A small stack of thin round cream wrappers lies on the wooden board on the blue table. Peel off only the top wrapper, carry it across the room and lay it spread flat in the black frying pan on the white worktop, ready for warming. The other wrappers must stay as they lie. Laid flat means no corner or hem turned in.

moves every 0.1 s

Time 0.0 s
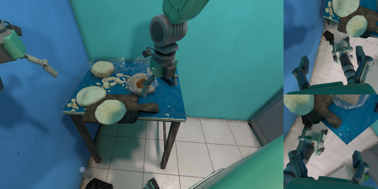C546 R515586336500600500590500544116e542461295 L416563319500600500590500544116e421468244 E474546

R500498499 L500499499
B499495494
B497482481
L502498499 B494466465
B492454454
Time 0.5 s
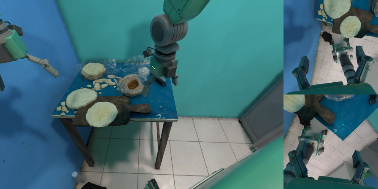C546 R517585336501600500590499544116e543462297 L418563320501600500590499544116e423468244 E474546

B491451451
R507501502 B492459458
B495475473
hold
hold
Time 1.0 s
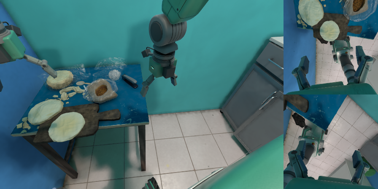C546 R513586334499600499590502544116e537461293 L414562318498600499590502544116e417467242 E474546

hold
hold
hold
hold
hold
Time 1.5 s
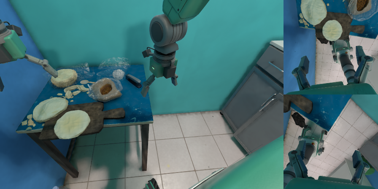C546 R516586336500600500590500544116e542461295 L417563319500600500590500544116e422468245 E474546

hold
hold
hold
R492499499501497501494 L498502500500503500495 B500500500
R485501501502494503485 L497506502500507499488
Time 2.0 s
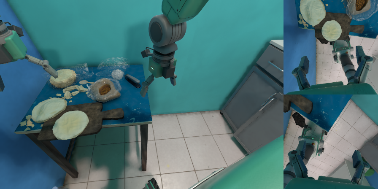C546 R514586336499600501589501547116e542462295 L416564320500600500591500542116e421468245 E474546

R478504504503491505500 L497511505500511499500
R473505505504489506476 L496514507500514499482
R468505505505488507500 L496516507500516499500
R466505505505487508482 L495516507500517499493
R466506505505486508500 L495516507500517499500
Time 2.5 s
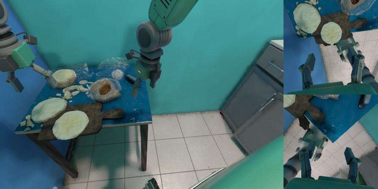C546 R498589339486599506576506564081e540465300 L414572324502600499599499516090e415474250 E474546

R466506505505486508491 L495517508500517499492
R466506505505486508500 L496517508501517499500
R465506505505486508490 L496517508501518499493
R466506505505485508500 L496516508500518499500
R466506506505485508491 L495516508500517499493
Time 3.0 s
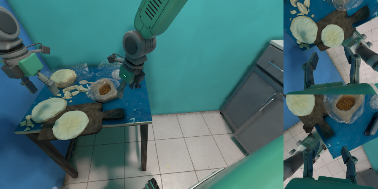C546 R480593342471595509556509583058e538472309 L412581329503600498599497484070e409482256 E474546

R466505506505486508500 L495517508500517499500
R466505505505486508490 L496517508500517500492
R466505505505486508500 L496517507500517500500
R466506505505486508490 L496516508501517499493
R466506505505486508500 L496517508500517499500
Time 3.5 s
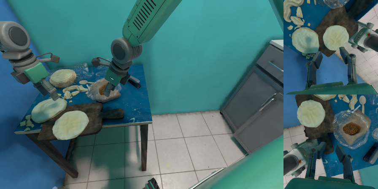C546 R462597345456590508532507595032e536482318 L409591333504600497589495454052e404492261 E474546

R466506505505486508491 L495517508500517499493
R466506505505486509500 L496517508500518499500
R467506505505486508492 L496516508501518499492
R468507503504487507500 L496516508500517499500
R470508501504489507500 L495516507500516499494
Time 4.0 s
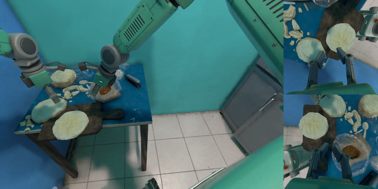C546 R445602348444583502507502600014e535497329 L407601338504600495570493429032e401503266 E474546

R473510497503492505500 L496518507500515499500
R477512493502495503500 L497519505501513500500
R478514488 L499522503501509500500
R481516486501499501497 L499525501
R484514487 L500524499500501500500
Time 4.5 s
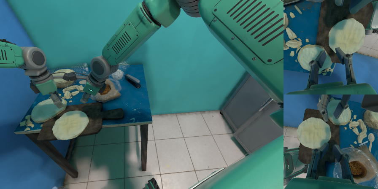C546 R433610344440580500500500600014e527507330 L406613340504600494557493418030e400514270 E474546

R488511490 L500519499
R493505494 L501509499
hold
L501498499
hold
hold
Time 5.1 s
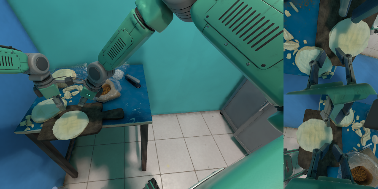C546 R430612342440580501500499600011e523509329 L406617341504600494557493418030e400517271 E474546

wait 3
R501497499 L502497498
hold
L501497498
hold
hold
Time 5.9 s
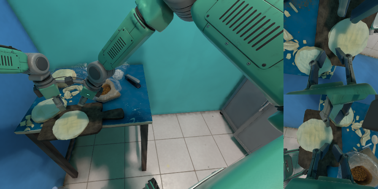C546 R430612342440580500500499600011e523509329 L406617340504600494557493418030e400516271 E474546

R498505494500500500507 L502503498
R494512488499501501514 L503509497500501500500
R491516485 L504514497
R490516486500501500519 L504515497500501500500
R492515487 L504513497
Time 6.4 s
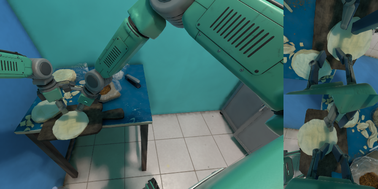C546 R427618337440580500501500600011e518513327 L407622339504600494556493418030e401520272 E474546

R493513488 L504510497500501500500
R497507492 L502505498
R499501497500501501500 L501501498
R501498499
L501498499
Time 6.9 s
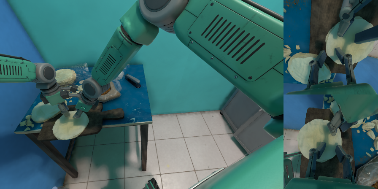C546 R425622334440580501502500600030e514515325 L408625339504600494556492417030e401521272 E474546

hold
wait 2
L501500499
L501502499501500501500
L500503499
L500502499
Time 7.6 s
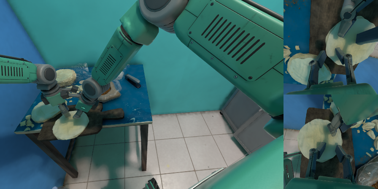C546 R425622334440580501502500600030e514515325 L408627339504600495556493417030e401522273 E474546

L501501500
L501501500
L501500499
hold
L501499499
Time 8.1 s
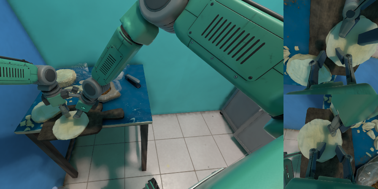C546 R425622334440580501502500600030e514515325 L408628339504600495556494417030e401523273 E474546

L501500499
hold
hold
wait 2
L501499499
L501500499
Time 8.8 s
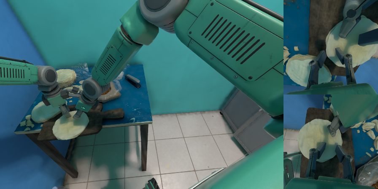C546 R425622334440580501502500600030e514515325 L408628339504600495556494417030e401523273 E474546

hold
hold
L501499499
L501500499
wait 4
L501499499
L501500499
hold
hold
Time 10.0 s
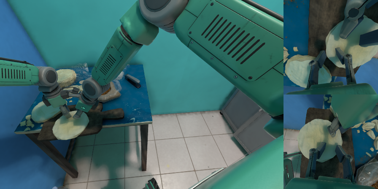C546 R425622334440580501502500600030e514515325 L408629339504600495556493417030e401524273 E474546

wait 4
L501499499500500500500
L501498499
hold
L500498499500500500500
hold
hold
L501498499500500500487
hold
hold
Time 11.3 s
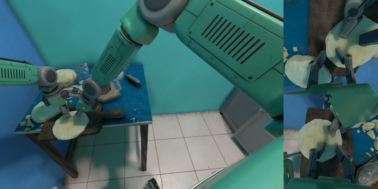C546 R425622334440580501502500600030e514515325 L408629339504600494556493417030e401524273 E474546

hold
hold
hold
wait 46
L501498499504500503500
L502497498509500507500
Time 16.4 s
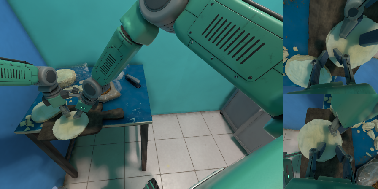C546 R425622334440580501502500600030e514515325 L408629339503600496556495417017e402523273 E474546

L502496498512500508500
L502497498511500507500
L501498498507500505500
L501498499
hold
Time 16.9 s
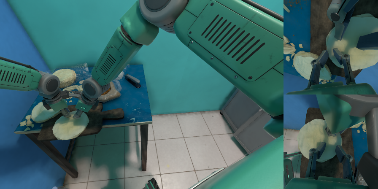C546 R425622334440580501502500600030e514515325 L408628338492599511555513418017e407513273 E474546

hold
hold
L500498500
hold
L500499500
L500499500
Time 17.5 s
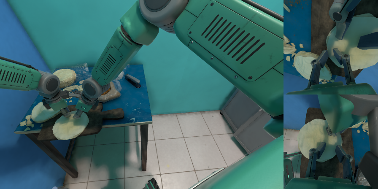C546 R425622334440580501502500600030e514515325 L408628339493599511555513418017e407514273 E474546

hold
hold
L500498500500500499507
L500497500499500499500
L499498501496500498500
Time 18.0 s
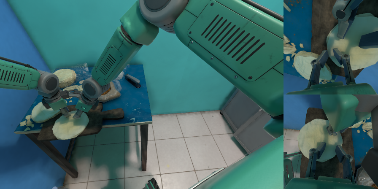C546 R425622334440580501502500600030e514515325 L408628339494599509555511418017e406514273 E474546

L500498502494500496500
L500500501491500494500
L500501500491500493500
L500501499492500494500
L500500499494500496500
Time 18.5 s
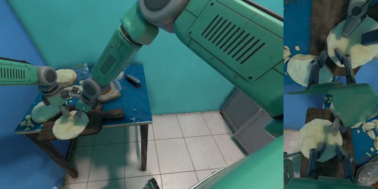C546 R425622334440580501502500600030e514515325 L408629340504600495556493417024e402523273 E474546

L501500499496500498500
hold
L501499499500500500500
L501498499
R501499499
R501503499
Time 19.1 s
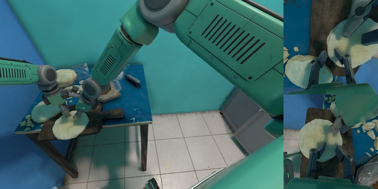C546 R425622334440580501502500600030e514515325 L407629340505600492556491417024e401526274 E474546

R501508499500499500500 L501497499501500500506
R501510499 L502497498502500501500
R501508500 L502497498
R501506500501500500500 L503498496501500501500
R501505499 L503498496
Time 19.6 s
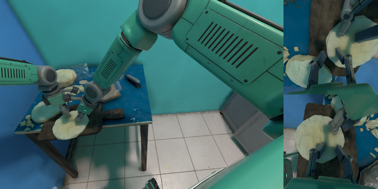C546 R425627334440580501501500600030e513519326 L408629339504600494556493417030e401524273 E474546

R501503499
R501502499 L501499498
R501502499
hold
hold
hold
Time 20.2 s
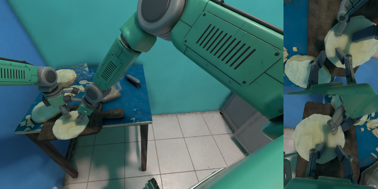C546 R425628334439580501501500600030e513520326 L408629339504600494556493417030e401523273 E474546

hold
hold
L501499499
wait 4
L500499500499500499489
hold
L500499499
hold
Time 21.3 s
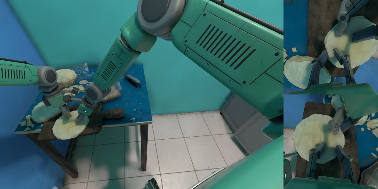C546 R425628334439580501501500600030e513520326 L408629339505600493556492417019e401524273 E474546

hold
hold
hold
L501498499505500504500
L502497498509500507497
L503496497512500509500
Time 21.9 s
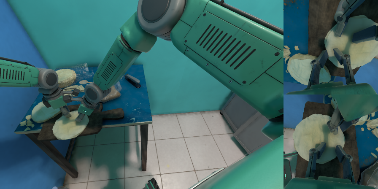C546 R425628334439580501501500600030e513520326 L408629338499600502556502417019e402520273 E474546

L502497497511500508491
L502497497507500505500
L502498497503500502490
L501499498
L502500497
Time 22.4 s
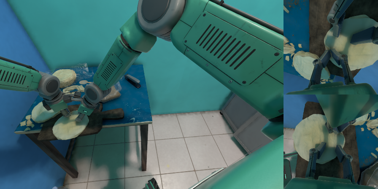C546 R425628334439580501501500600030e513520326 L409628337492599511555514418003e408512273 E474546

hold
hold
hold
hold
Le489509499
L501500499e480513497
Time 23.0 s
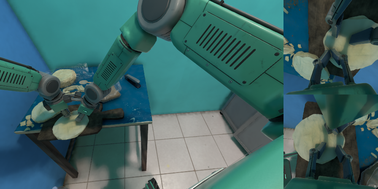C546 R425628334439579501501500600030e512520326 L409628337492599511555513418003e406512272 E474546

Le475515495
Le474517494
Le474519493
Le475521493
Le477522493
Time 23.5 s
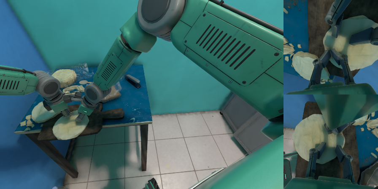C546 R425628334439580501501500600030e513520326 L410628337492599511555513418003e394519269 E474546

L501499497501500500500
L502498495503500501500
L505497494507500505500
L506497493511500508500e518478504
L507497491513500510500e527474506
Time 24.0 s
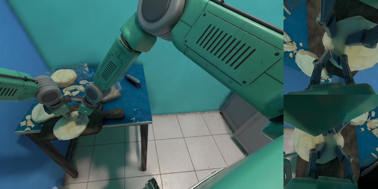C546 R425628334440580501501500600030e513520326 L411628334485596523554527420003e395515268 E474546

L507497490513500509500e532476507
L505498493508500505500e524486505
Le508497502
hold
hold
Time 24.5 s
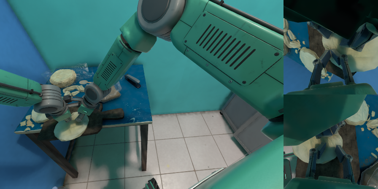C546 R425628334440580501501500600030e513520326 L412627332479593532552538423003e404508270 E474546

hold
hold
L498499503495500497500
L496499506490500494500
L495500508487500492500
L494501508487500491500
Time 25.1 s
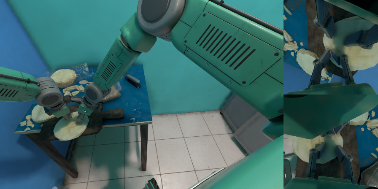C546 R425628334439580501501500600030e513520326 L411627335485597520554525420003e397514269 E474546

L495500508489500491500
L495500507491500493500
L498499504495500496500
hold
L501499499
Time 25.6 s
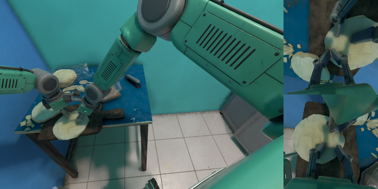C546 R425628334440580501501500600030e513520326 L409628338496600507556508418003e391523268 E474546

hold
hold
hold
L500500500
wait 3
L501499500500500500527
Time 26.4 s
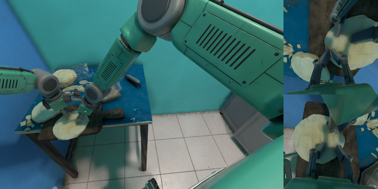C546 R425628334439580501501500600030e513520326 L409628338495600507556509418003e391523268 E474546

hold
hold
hold
hold
hold
L500498500
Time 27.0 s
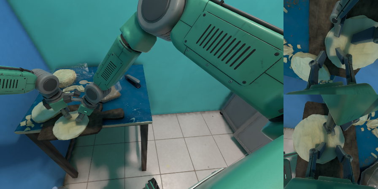C546 R425628334439580501501500600030e513520326 L409628338495600507556509418030e391523268 E474546

L499498501
L499498502
L499499502
L499499502
hold
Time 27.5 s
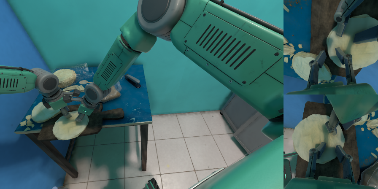C546 R425628334439580501501500600030e513520326 L408628339495600507556509418030e391524269 E474546

L500498500
hold
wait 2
L500499500497500499500
L500499500494501497491
L501500499494501496500
